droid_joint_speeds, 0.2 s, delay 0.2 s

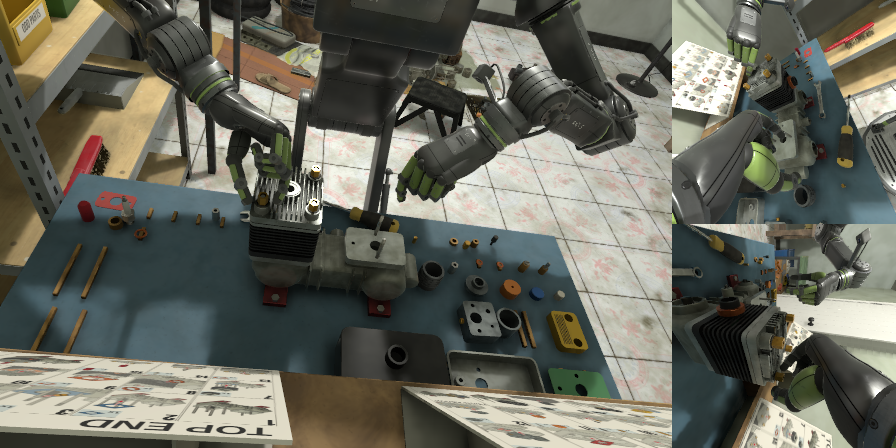R joints 50 74 -67 123 86 -21 -78, 463 -183 220, 78 15 -61, -16 99 5, 15, tips 14 25 124, 15 67 126, 7 44 71, -10 41 63, -21 39 59. L joints 41 40 -46 124 67 -77 -8, 372 73 181, -1 0 -100, -31 95 0, 39, tips 15 -10 124, 15 -84 125, 7 -43 74, -10 -40 66, -21 -39 60. Torso joints 453. Base. Camera 891 -156 662, -66 13 -74, -1 98 18

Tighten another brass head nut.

[0.02, -0.01, 0.07, -0.16, 0.94, -0.20, -1.01, 0.87, 0.000, 0.000, 0.000, 0.000, 0.000, 0.000, 0.000, 0.000, 0.000, 0.000, -0.005, 0.005, 0.000, 0.000, 0.000, 0.00, 0.00, 0.00, -0.01, 0.00, 0.00, -0.01, 0.59, 0.000, 0.000, 0.000, 0.000, 0.000, 0.000, 0.000, 0.000, 0.000, 0.000, 0.000, 0.000, 0.000, 0.000, 0.000, 0.000, -0.001, -0.001, 0.00]
